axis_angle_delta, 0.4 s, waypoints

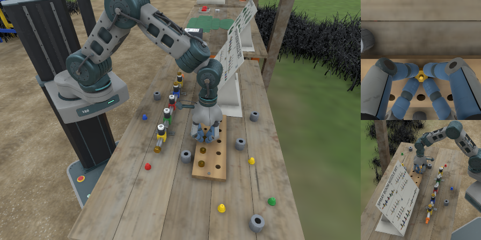R 559 295 36, 0 0 -100, 5 100 0, 17, tips 0 -18 157, 19 0 157, 0 18 157, -17 0 157. Base. Camera 943 -108 588, -61 46 -65, 61 79 -2

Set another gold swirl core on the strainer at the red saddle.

position: -0.2 0.0 1.1; rotation: -0.36 0.93 0.05 0.2; gripper: 0.0; thumb: 0.0 2.1 -1.2; index: -3.2 0.0 -2.1; middle: 0.0 -3.2 -2.1; ring: 3.2 0.0 -2.2
